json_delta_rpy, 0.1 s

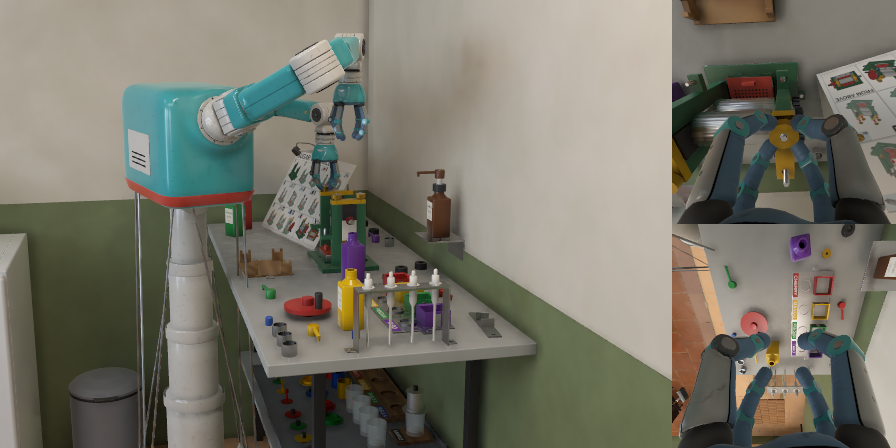R 306 -351 418, -1 0 -100, 48 -88 0, 41, tips 0 -27 124, 27 0 123, 0 27 123, -27 0 123. L 450 49 220, 0 1 -100, -46 89 1, 24, tips 0 18 123, 18 0 123, 0 -19 123, -19 0 122. Base. Camera -753 -2230 646, 47 86 -21, 88 -48 0

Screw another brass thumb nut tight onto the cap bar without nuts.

{"left": {"rotation": {"roll": 0.0, "pitch": 0.0, "yaw": 0.2}, "grip": 0.22, "thumb": {"thumb_x": 0.0, "thumb_y": 1.3, "thumb_z": 0.2}, "index": {"index_x": 1.6, "index_y": 0.0, "index_z": 0.1}, "middle": {"middle_x": 0.0, "middle_y": -1.6, "middle_z": 0.2}, "ring": {"ring_x": -1.5, "ring_y": 0.0, "ring_z": 0.1}}}
